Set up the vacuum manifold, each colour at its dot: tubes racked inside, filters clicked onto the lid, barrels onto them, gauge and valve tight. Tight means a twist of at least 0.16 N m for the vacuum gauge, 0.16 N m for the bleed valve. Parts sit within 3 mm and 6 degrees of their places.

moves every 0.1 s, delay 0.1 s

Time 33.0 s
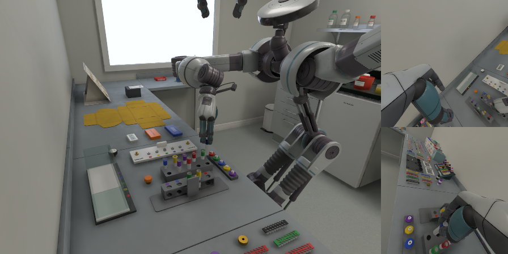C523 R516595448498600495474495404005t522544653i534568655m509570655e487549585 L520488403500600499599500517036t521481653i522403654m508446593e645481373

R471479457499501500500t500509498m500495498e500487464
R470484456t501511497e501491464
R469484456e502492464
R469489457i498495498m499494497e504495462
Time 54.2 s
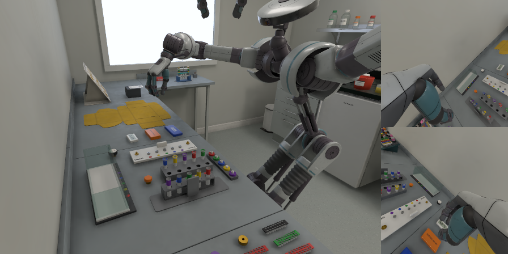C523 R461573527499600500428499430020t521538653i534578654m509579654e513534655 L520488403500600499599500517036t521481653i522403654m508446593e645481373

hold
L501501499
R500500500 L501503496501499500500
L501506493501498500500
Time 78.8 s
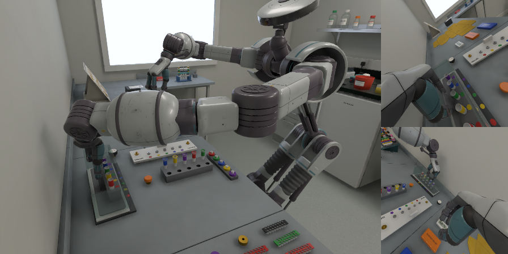C523 R461573527499600500428499430021t521537653i534579654m509578654e513534655 L421610414497600496548498412022t521472653i523415655m509444579e543547387

Rt501460500i491539499m499478453
Rt501461496i491535495m500486453
Ri493521495m501497468
Ri495510497m501500485
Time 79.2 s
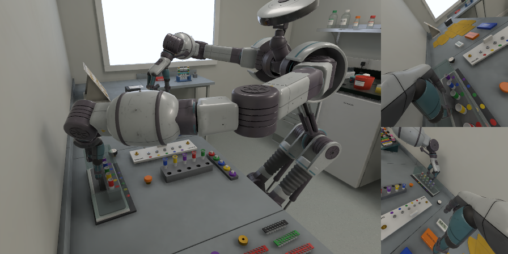C523 R461573527499600500428499430068t521499655i526620656m507554609e513534655 L421611414497600496548498412022t521472653i523415655m509444579e543547387

hold
Rm501501498
hold
Rt500508501i500496501 L500500500t503478495i503521494
Rt500512501i500493502 Lt500501500i500501500
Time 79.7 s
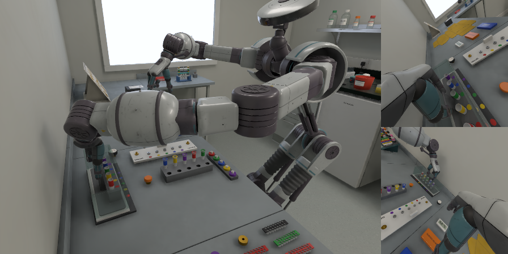C523 R461573527499600500428499430085t522487652i521630653m509554593e513534655 L421611414497600496548498412022t521472653i523415655m509444579e543547387

Rt500514501i500491502 Li500499500
Rt499512500i500490501
Rt499511500i500489500 Lt500499500i500499500
Rt500511500i500490500 Lt500500499
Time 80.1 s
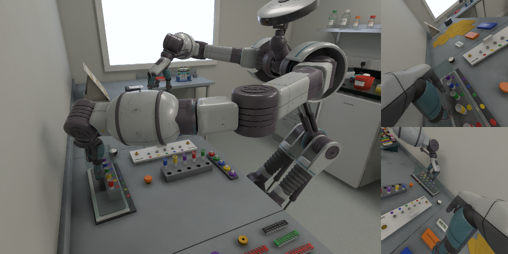C523 R461573527499600500428499430065t522502653i521620655m509555593e513534655 L421611414498600496548498412026t521475653i522413655m509444579e542547387

Rt500511500i500490500 Lt500504500i499496500m500500501
Rt500511500i500490500 Lt501507500i499491500m500501506
Rt500511500i500489500 Lt501508500i499489499m500500507
Rt500509500i500489500 Lt501504501i500494500m500500507
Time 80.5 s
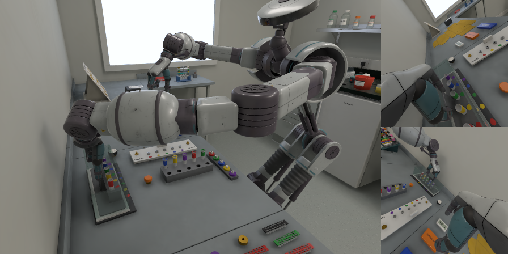C523 R461573527499600500428499430045t521515653i522606655m509555593e513534655 L421611414498600496548498412031t521478653i522409655m509444580e542547387

Rt500508500i500489500 Lt500501500i500498500m500500507
Rt500507500i501489500 Lt500499500m500501506
Rt500499500i500498500 Lm500501505
Rt500504499i500494499m500500498 Lt500499500
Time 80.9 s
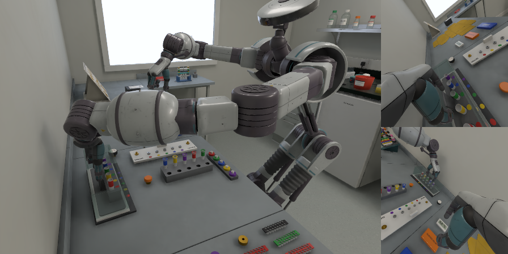C523 R461573527499600500428499430028t521525653i522593655m509555593e513534655 L421611414498600496548498412038t522482653i521403655m509445590e542547387

Rt500499500i500497500m499500500 Lm500500502
Rt500503500i500496500 Lm500500501
Rt500502500i500497500m499500500
Rt500500501i500499500
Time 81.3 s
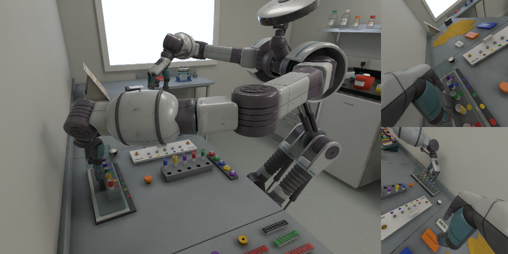C523 R461573527499600500428499430023t521527653i522588655m508554593e513534655 L421611414498600496548498412037t522481653i521403655m509446593e542547387

Rt500501500i500499500
Rt500505499i501494499m501500499
Rt500502500i499500500m501500501
Ri500501500
Rm500500501
Rt500499500
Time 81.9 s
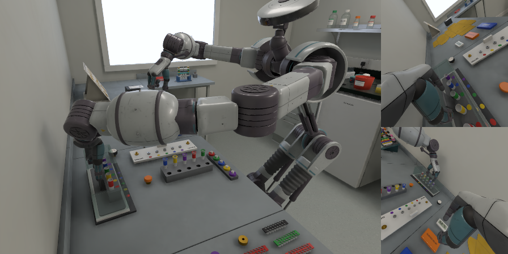C523 R461572527499600500428499430020t521530653i522586655m509554593e513534655 L421611414498600496548498412037t522481653i521403655m509446593e542547387

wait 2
L500493500
L500479500
L500464500
L500454500e501478499
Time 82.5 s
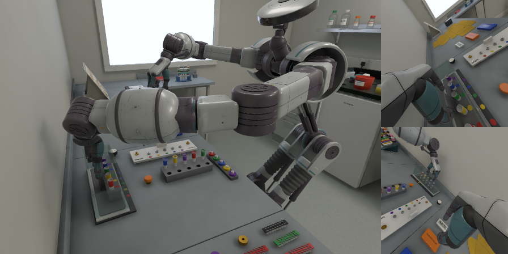C523 R461573527499600500428499430022t521529653i523587655m509554593e513534655 L421607414498600496548497412037t522481653i521403655m509446593e542545387

L505459508e504479496
L512474522501500500500e510486491
L520493533e516495486
L524503539501501500500e515499486
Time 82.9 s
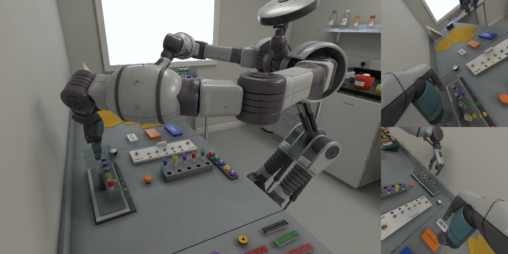C523 R461573527499600500428499430022t521529653i523587655m509554593e513534655 L424591418498600496548498412037t522481653i521403655m509446593e545538385

L526509542e516502487
L525508543502501500500e513502490
L526510542502502499500e509503493
L526510542502502499500e508502494
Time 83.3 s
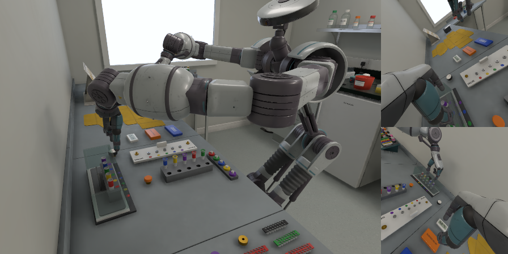C523 R461572527499600500428499430022t521529653i523587655m509554593e513534655 L434593435497600497547498412037t522481653i521403655m509446593e551538380

L526512542502501499500e507502495
L525510542502501500500e505502496
L521518535e501506499
L513534521e500514500
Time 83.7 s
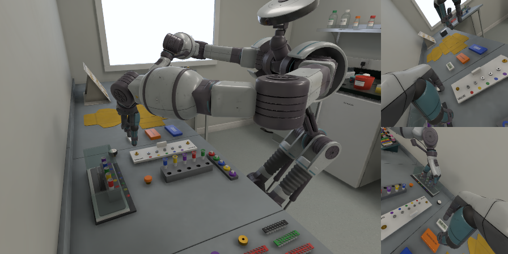C523 R461572527499600500428499430022t521529653i523587655m509554593e513534655 L445598453498600498546500411037t522481653i521403655m509446593e554538378

L505539509e499516501
L502539502e499517501
L500526500e499511501
L500511500
